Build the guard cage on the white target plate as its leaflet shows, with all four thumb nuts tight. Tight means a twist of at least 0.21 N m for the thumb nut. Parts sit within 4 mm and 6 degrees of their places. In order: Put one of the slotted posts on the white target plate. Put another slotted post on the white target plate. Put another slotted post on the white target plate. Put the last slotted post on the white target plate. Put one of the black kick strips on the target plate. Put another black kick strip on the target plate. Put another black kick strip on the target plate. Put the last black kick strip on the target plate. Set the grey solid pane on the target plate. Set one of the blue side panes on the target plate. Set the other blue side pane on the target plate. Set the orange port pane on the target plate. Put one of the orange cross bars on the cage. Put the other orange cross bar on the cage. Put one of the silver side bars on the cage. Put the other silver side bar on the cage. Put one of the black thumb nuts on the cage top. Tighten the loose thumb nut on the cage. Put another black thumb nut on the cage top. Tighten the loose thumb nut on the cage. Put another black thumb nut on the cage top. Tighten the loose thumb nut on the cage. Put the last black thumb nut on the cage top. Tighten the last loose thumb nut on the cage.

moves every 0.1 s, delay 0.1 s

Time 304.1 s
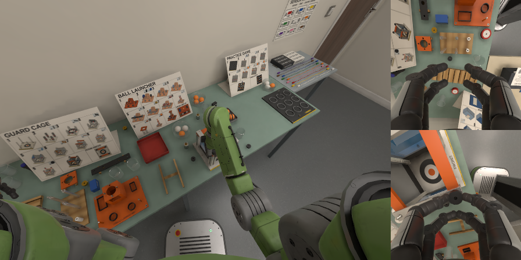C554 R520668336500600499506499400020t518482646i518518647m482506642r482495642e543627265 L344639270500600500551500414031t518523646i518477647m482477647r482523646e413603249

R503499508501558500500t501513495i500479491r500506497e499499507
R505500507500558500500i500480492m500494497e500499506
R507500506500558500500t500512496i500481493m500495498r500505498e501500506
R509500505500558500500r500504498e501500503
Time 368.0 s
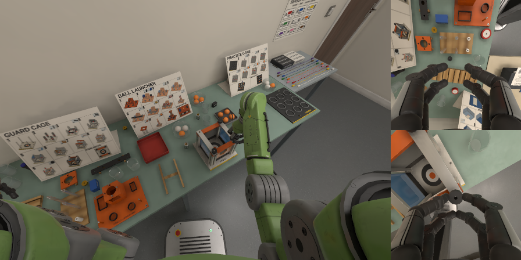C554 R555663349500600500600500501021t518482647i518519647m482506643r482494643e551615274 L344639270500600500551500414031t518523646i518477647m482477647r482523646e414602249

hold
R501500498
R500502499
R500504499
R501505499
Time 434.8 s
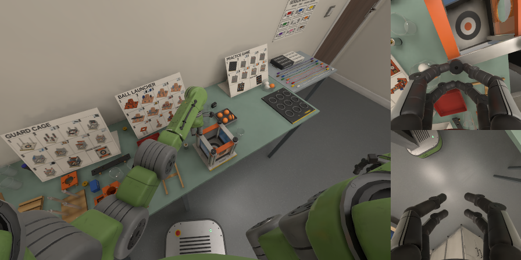C554 R651635289500600500531500595032t518476646i518524647m482524647r482476647e584599260 L501669365500600500516500401020t519518646i518482646m482494642r482505642e472602294

L502499507500555500500t500484493i500523490m500510495r500491495
L503499506500555500500t499485494i500521491m500508496r500492496
L505500505500555499500i500520492r500493496
L506499504500554499500t499486495m500507497r500493497
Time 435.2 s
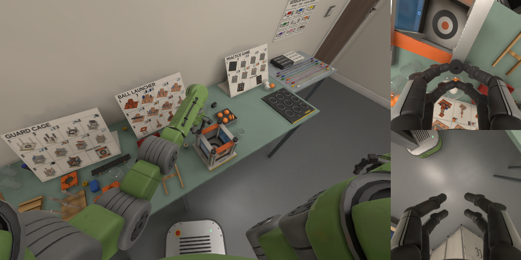C554 R651635289500600500531500595032t518476646i518524647m482524647r482476647e584599259 L502669369500600500430500428020t519518647i518482646m482494642r482505642e473603297

L506499502500554500500i500519493
L507499501501555500500t500486495m500506497r500494497
L507499499501555500500
L507500497500555500500
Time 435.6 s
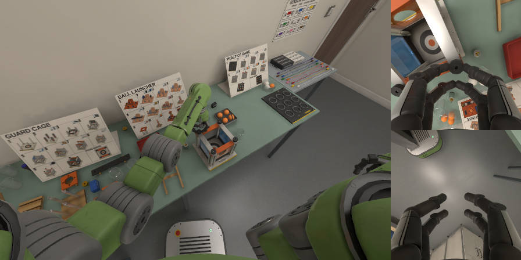C554 R651635289500600500531500595032t518476646i518524647m482524647r482476647e584599259 L506669371500600500400500502021t518518647i518482646m482494642r482506643e475604299

L507500496500555500500t500487495i500518493m500505498r500495498
L506500494500554500500
L505499492500554499500t500488495m500504498
L503499492500554499500
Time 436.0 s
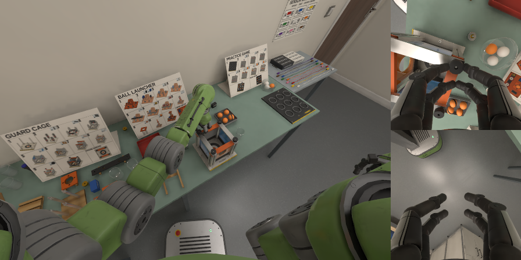C554 R651635289500600500531500595032t518476646i518524647m482524647r482476647e584599260 L509669369499600500433500575021t518518647i518482646m482494643r482506643e477606299

L502500491500555500500
L500500490500555500500
L498499490500555500500
L497500490500554500500t500487495i500520492m500506497r500494497
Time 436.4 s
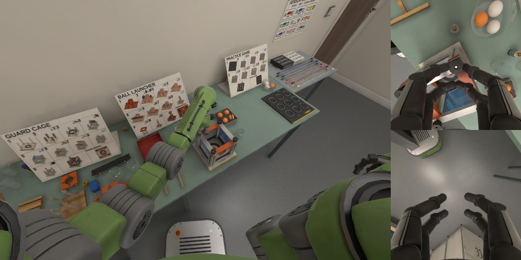C554 R651635289500600500531500595032t518476646i518524647m482524647r482476647e583599260 L510669366500600500510500599021t518518646i518482646m482494642r482506643e477610296

L495500491500554500500
L494499493500551500500
L495499495500532500500
hold
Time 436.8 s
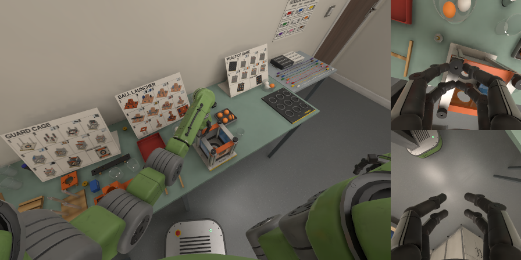C554 R651635289500600500531500595032t518476646i518524647m482524647r482476647e584599260 L509669363500600500571500570021t518518646i518482646m482494642r482506643e476615293

hold
hold
L499499499500498499500t500493498i500510497m500503499r500497499
L500499500500495499500t500501500i500501500m500501500r500499500
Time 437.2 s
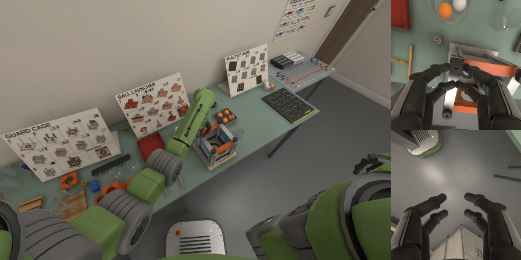C554 R651635289500600500531500595032t518476646i518524647m482524647r482476647e584599260 L508669362500600500578500563021t519519647i518482646m482494642r482506643e475615293

L501500501500487500500i500499500m500499500r500501500
L502500502500477500500t500502500i500499500m500498500r500502500
L502500504500462500500t500502500i500499500m500498500r500502500
L503499506500450500500t500502500i500498500m500497500r500503500
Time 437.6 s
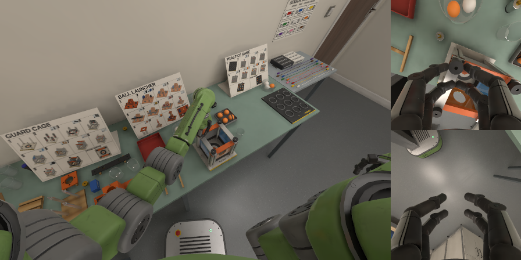C554 R651635289500600500531500595032t518476646i518524647m482524647r482476647e584599260 L509670364500600500558500581026t518521647i518479647m482492643r482508643e476614294

L502498507500445500500t500504500i500496500m500490502r500510502
L500499507501444500500t500502500i500496500m500488503r500512503
L497499507501443500500i500498500m500489503r500511503
L495499506500443500500t500499500m500493502r500507502
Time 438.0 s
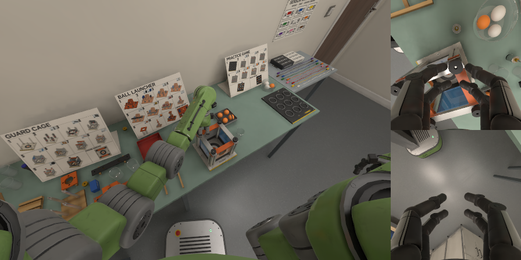C554 R651635289500600500531500595032t518476646i518524647m482524647r482476647e584599259 L510670367500600500479500598033t518524647i518476647m482482645r482517645e477609296

L494498506500444500500i500501500r500504501
L493499505500444500500
L492500504500444500500m500499500r500502500
L491498503501444500500e497496502
